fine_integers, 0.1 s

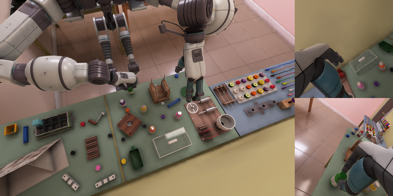R 552 18 81, 0 0 -100, -5 100 0, 11, tips 22 37 153, 23 81 155, 9 56 79. L 724 238 300, 0 0 -100, -100 0 0, 119, tips 22 14 152, 30 -130 154, 6 -130 154. Base. Camera 957 14 767, -41 12 -91, 27 96 0
55187,1810,8069,709,-31403,68,1070,2192,3732,15303,2301,8107,15482,887,5577,7906,72366,23799,30039,22214,-22213,2,11900,2156,1363,15192,2990,-12960,15360,581,-13011,15448,0,0,0

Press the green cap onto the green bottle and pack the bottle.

55126,1890,8018,713,-31406,66,1075,2199,3690,15296,2311,8101,15478,887,5526,8612,72366,23798,30028,22214,-22214,3,11900,2156,1363,15192,2990,-12960,15360,581,-13011,15448,-4,-2,0
